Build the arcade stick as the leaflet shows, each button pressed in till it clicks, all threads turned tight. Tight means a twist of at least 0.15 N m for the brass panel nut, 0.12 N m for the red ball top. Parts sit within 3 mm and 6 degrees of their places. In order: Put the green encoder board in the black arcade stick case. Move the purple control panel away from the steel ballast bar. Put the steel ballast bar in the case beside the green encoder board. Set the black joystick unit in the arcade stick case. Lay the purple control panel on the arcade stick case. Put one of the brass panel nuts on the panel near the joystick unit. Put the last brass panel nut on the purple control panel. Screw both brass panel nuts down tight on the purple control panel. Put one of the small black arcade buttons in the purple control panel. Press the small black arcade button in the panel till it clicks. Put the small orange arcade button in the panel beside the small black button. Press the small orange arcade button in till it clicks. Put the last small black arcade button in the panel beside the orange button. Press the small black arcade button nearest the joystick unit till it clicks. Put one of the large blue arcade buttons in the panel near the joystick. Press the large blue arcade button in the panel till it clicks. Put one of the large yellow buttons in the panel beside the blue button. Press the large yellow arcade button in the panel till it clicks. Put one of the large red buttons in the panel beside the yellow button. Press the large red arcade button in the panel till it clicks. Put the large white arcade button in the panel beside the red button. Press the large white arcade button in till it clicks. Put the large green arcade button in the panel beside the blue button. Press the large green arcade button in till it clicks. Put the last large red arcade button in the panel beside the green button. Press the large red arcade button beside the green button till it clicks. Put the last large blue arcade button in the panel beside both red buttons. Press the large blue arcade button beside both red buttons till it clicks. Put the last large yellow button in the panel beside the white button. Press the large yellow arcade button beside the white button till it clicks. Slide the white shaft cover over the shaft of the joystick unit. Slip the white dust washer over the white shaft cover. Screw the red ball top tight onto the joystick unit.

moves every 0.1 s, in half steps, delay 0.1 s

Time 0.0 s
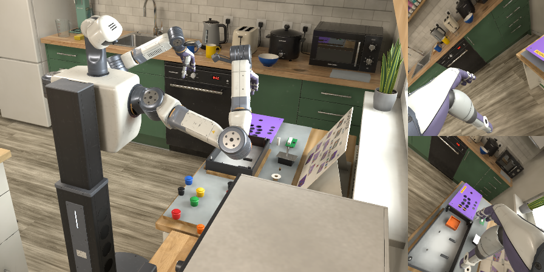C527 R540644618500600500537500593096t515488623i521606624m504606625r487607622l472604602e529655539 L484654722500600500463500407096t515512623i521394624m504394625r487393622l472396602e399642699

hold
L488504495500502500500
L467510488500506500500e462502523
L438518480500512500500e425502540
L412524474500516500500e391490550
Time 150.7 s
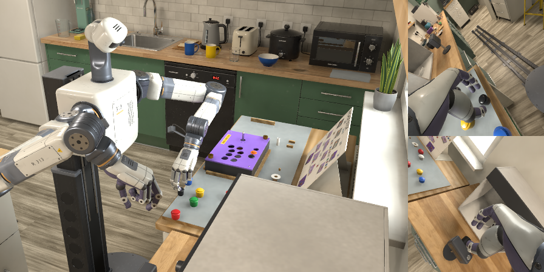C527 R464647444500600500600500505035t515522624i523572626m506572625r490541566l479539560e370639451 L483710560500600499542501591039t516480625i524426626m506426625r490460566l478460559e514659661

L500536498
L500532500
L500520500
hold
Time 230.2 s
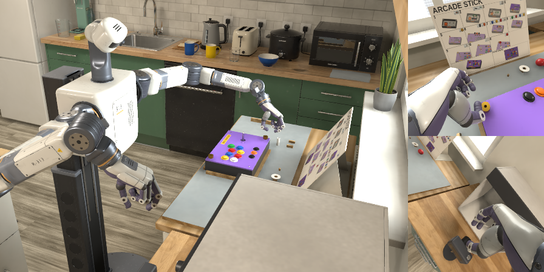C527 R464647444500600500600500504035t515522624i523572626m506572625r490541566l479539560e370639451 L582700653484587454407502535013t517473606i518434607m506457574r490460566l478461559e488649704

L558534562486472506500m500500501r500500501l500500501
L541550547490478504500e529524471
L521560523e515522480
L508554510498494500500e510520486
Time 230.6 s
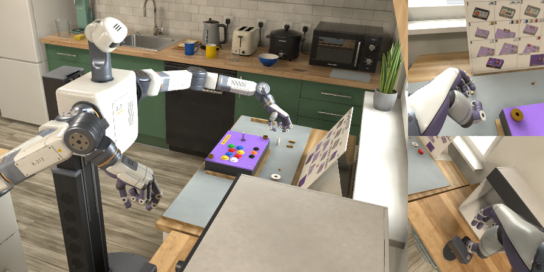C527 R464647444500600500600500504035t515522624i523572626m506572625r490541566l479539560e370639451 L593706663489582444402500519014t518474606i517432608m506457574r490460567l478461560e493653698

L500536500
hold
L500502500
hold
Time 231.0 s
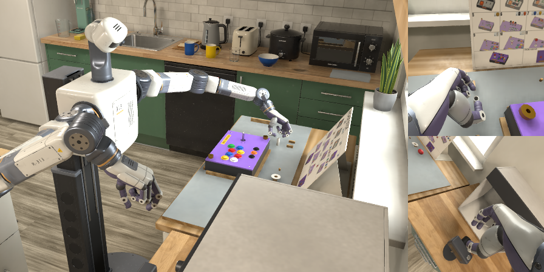C527 R464647444500600500600500505035t515522624i523572626m506572625r490541566l479539560e370639451 L593712664490582443402500517014t518474606i517432608m506457575r490460567l478461560e495656696

hold
L500512496
L500524496
L500534496
L500530498
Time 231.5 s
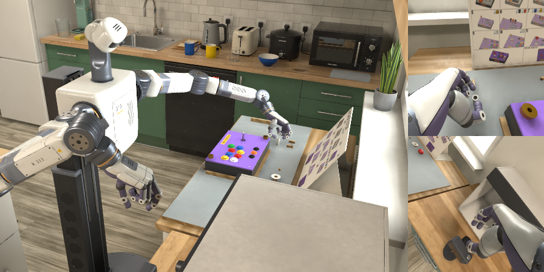C527 R464647444500600500600500505035t515522624i523572626m506572625r490541566l479539560e370639451 L593715663490582443402500517014t518474606i517432608m506457575r490460567l478461560e495657695

L500520500
hold
hold
hold
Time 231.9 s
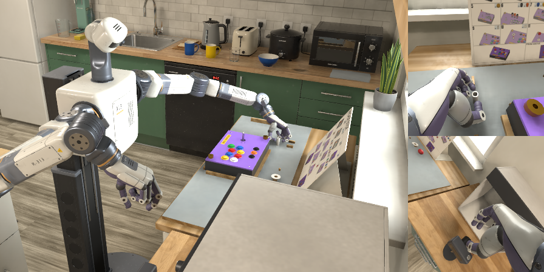C527 R464647444500600500600500504035t515522624i523572626m506572625r490541566l479539560e370639451 L593719663490582443402500517014t518474606i517432608m506457575r490460567l478461560e495659694

Lt500495500i500505500
hold
Li501505500
Lt500498500i501505500
Li501505500
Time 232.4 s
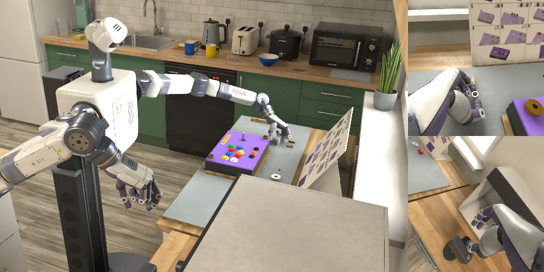C527 R464647444500600500600500504035t515522624i523572626m506572625r490541566l479539560e370639451 L593719663490582443402500517007t518469606i518437608m506457574r490460567l478461560e495659694

Lt500498500i500505500
Lt500497500i500505500
Lt500496500i500505500
Lt500499499i500502499m500500499r500500499l501500499
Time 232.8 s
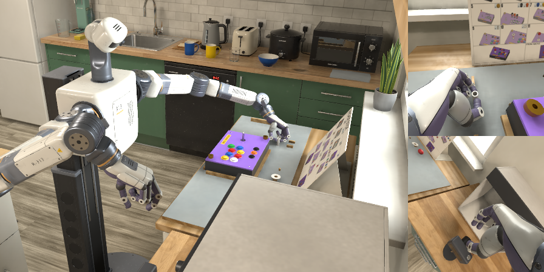C527 R464647444500600500600500504035t515522624i523572626m506572625r490541566l479539560e370639451 L593718663490582443402500517003t517467607i518442609m506457574r490460567l478461560e495659694

Lt501498497i501503497m500500497r500500497l501500497
hold
Lt500495498i501505498m500500497r500500497l501500497
Lm500500497r500500497l501500497
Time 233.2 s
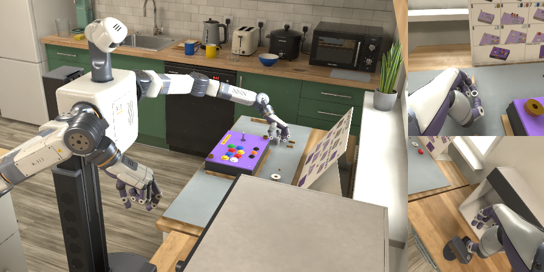C527 R464647444500600500600500505035t515522624i523572626m506572625r490541566l479539560e370639451 L593719663490582443402500517002t518467605i519443607m506457572r490460564l479461557e495659694

Lt500497499m500500497r500500497
Lt500497499m500500497r500500497l500500498
Lt500499499i500503498m500500497r500499498l500499499
L500492500m500499498
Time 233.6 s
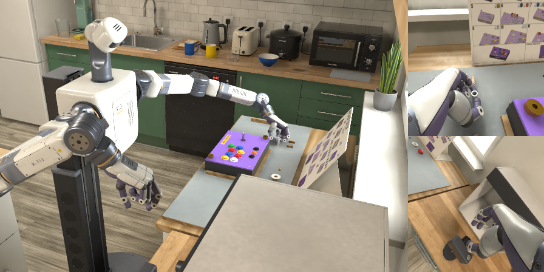C527 R464647444500600500600500504035t515522624i523572626m506572625r490541566l479539560e370639451 L593719663490582443402500517002t518466606i519443608m506457568r491460560l479461554e495659694

L500480500m500499500r499498500l500499500
L500466500m500500501
L498456500
L486438494
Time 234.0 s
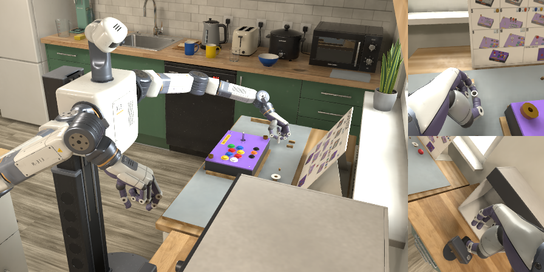C527 R464647444500600500600500504035t515522624i523572626m506572625r490541566l479539560e370639451 L593714663490582444402500517002t518466606i518442608m506456567r490459560l479460554e495658695

L470426487500502500500
L439428474500504500500
L413442465500506500500
L395454457
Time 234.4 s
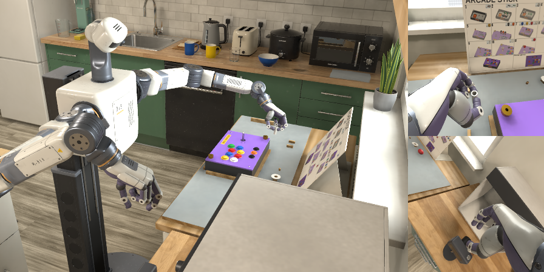C527 R464647444500600500600500505035t515522624i523572626m506572625r490541566l479539560e370639451 L585701660489582444402500519002t518466606i518442608m506456568r490458560l479460554e489651703

L393462455500506500500t500498500i501505498
L393464453m500500499r500500499
L395464453500506502500t500497499i501505497l500500499
L401468457498506502500i501505497m500499498r500499498l500499499
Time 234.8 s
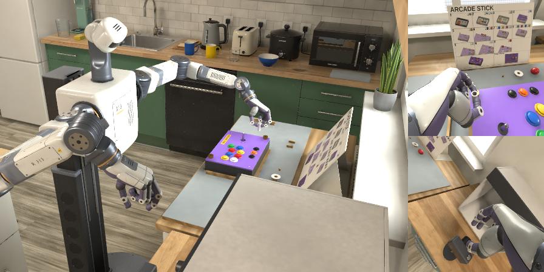C527 R464647444500600500600500504035t515522624i523572626m506572625r490541566l479539560e370639451 L565694652488582445402500521002t518467607i519443608m506456567r490458560l479460554e473645714

L413474463m500499498l500499499
L441492474r500499498
L470506485500502500500l500500499
L490510494
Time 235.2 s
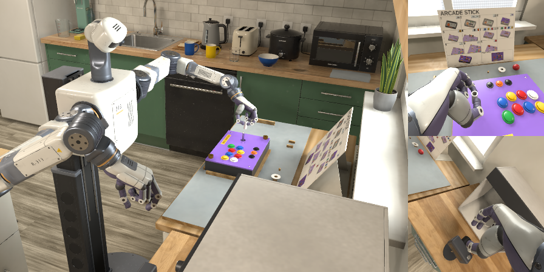C527 R463647444500600500600500504035t515522624i523572626m506572625r490541566l479539560e370639451 L550690645487582444403500523002t518467606i519443608m506455565r490457558l478459553e462641719

L498506500500502502500t500498499i501504498
Lm500500501r500501501l501501501
Li500503498m500501502r500501502l501501502
hold
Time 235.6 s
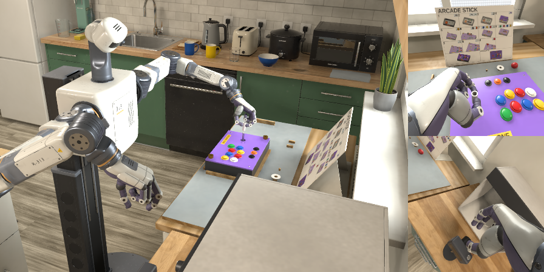C527 R464647444500600500600500504035t515522624i523572626m506572625r490541566l479539560e370639451 L549691645486582445403499524002t518467606i519443608m506455565r490458558l478459552e461640719

L500504498498500498500m500500502r500500502
L498514498494500494500
L498522500494500492500
L498524502
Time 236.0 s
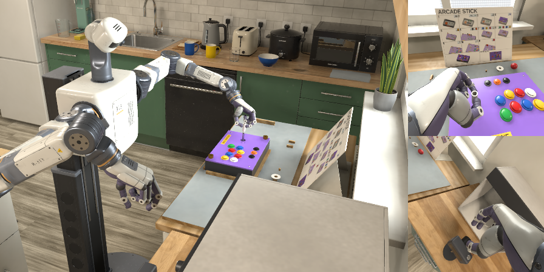C527 R464647443500600500600500505035t515522624i523572626m506572625r490541566l479539560e370639451 L549693645487581443403502524002t518467606i518443608m506456568r490458560l479460554e461640719

L500520500
hold
hold
hold
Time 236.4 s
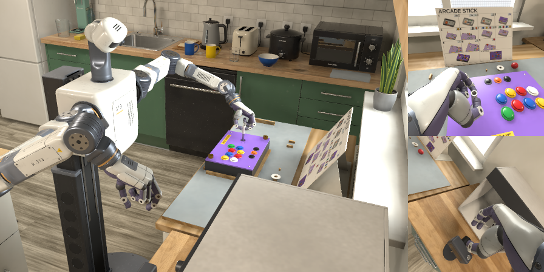C527 R464647444500600500600500505035t515522624i523572626m506572625r490541566l479539560e370639451 L549695645489581442403504524002t518466606i518443607m506456568r490458560l479460554e461640719

L502498500i501504499
L504496498r500500499
L504498498498500500500t500497499i501505498m500500499
L500502500t500499499i500504498
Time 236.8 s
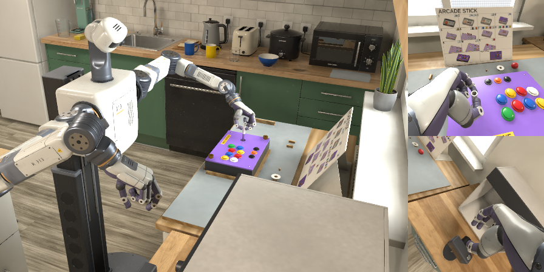C527 R464647444500600500600500505035t515522624i523572626m506572625r490541566l479539560e370639451 L549695644489581442403504524002t518466606i519443608m506456568r490458560l479460554e461641719

L496504502
L492504502m500500501
L492504502r500500501
L494504502
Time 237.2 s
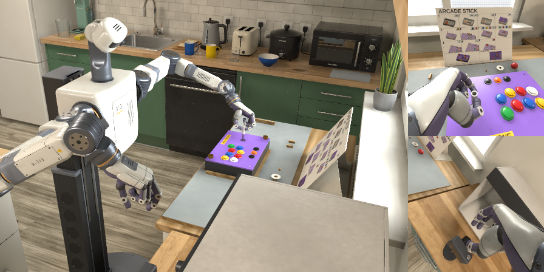C527 R464647444500600500600500504035t515522624i523572626m506572625r490541566l479539560e370639451 L548695645489580441403504524002t518467606i518443608m506456567r490458560l479460554e461640719

L498504500
L502504498
hold
hold
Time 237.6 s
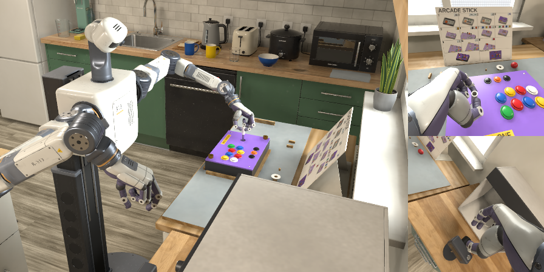C527 R464647443500600500600500504035t515522624i523572626m506572625r490541566l479539560e370639451 L548696645489580441403504524002t518466606i518443608m506456568r490458560l479460554e460640719

L502500500
hold
hold
L500508502498500504500
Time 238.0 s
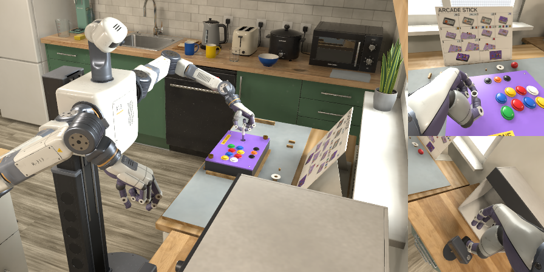C527 R464647444500600500600500505035t515522624i523572626m506572625r490541566l479539560e370639451 L548696645489580441403504524002t518466606i518443608m506456568r490458560l479460554e461641719

L502518502496500508500
L502530502
L500534500
L498534500
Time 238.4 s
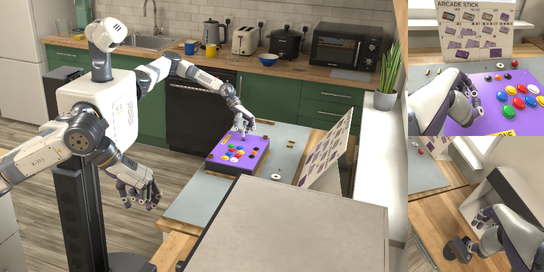C527 R464647444500600500600500505035t515522624i523572626m506572625r490541566l479539560e370639451 L549700645486579440403501524002t518467606i518443608m506456568r490458560l479460554e462641718

L500528500
L500516500
hold
hold
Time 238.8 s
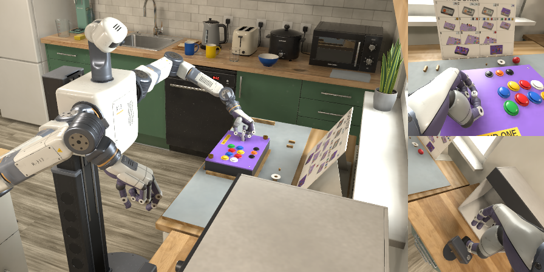C527 R464647444500600500600500505035t515522624i523572626m506572625r490541566l479539560e370639451 L549705645486579440403501524002t518467606i518443608m506456568r490458560l479460554e464642718

Lt500499500i501503499
L500498500i500501500
Lt500501500i500499500
Lt500504501i499497500
